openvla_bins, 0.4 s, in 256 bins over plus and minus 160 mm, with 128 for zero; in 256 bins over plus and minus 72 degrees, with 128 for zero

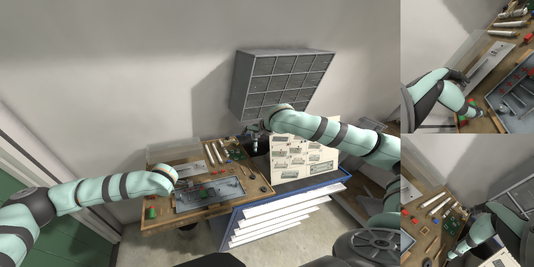R 214 38 586, 0 79 62, -24 -60 76, 81, tips 13 -10 103, 20 89 104, 5 90 105. L -118 206 559, 0 78 62, 24 60 -76, 59, tips 12 -3 105, 20 -75 105, 6 -75 105. Base. Head -14 38. Camera 1580, 0 -78 -62

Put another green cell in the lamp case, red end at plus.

128 128 128 128 128 128 255 128 128 128 128 128 128 128 128 128 94 149 147 128 128 128 189 128 128 128 128 128 128 128 128 128 128 128 128 128 128
